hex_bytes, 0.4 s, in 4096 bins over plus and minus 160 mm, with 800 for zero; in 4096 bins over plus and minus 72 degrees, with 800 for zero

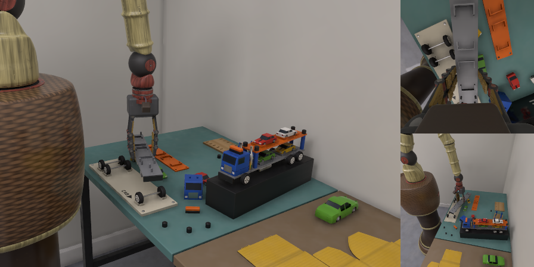R -162 478 1190, 0 100 0, 96 0 29, 55. Base. Camera 573, 1 33 94, 100 -4 0

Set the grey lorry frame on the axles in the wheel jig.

6185F18977FC803658A6A800800800
